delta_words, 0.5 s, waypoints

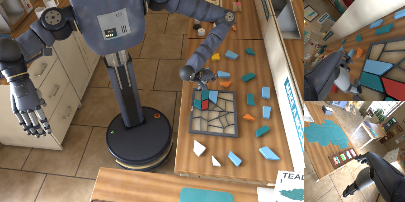R -394 573 440, 0 100 0, 36 0 -93, 96, tips 15 -12 123, 21 106 124, 4 106 125, -13 107 122, -28 104 102. L 211 935 866, 12 98 16, -83 19 -52, 33, tips 15 -14 109, 15 -79 109, 6 -43 74, -10 -41 65, -21 -39 59. Base. Camera 978, -7 76 64, 100 9 0

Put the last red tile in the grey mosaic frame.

R right 0 L left 25 up 2 away 55 tipaway 4 ccw 52 tipright 4 open 1t500499500i500500500m500500499r500501501l500500500 B500500500
